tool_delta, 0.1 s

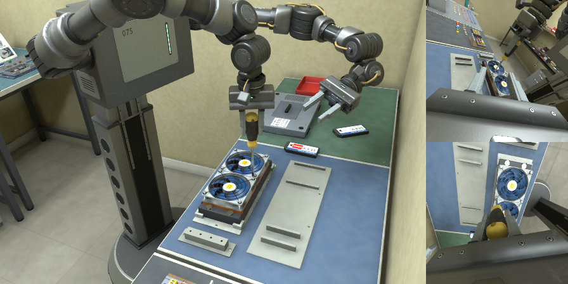R 69 487 807, 0 100 0, -100 0 6, 33. L 247 481 872, -82 27 -51, -57 -28 77, 46. Base. Camera 717, -4 54 84, 100 7 0

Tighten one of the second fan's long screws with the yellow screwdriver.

R500500500500500437467 L500500500 B500500500
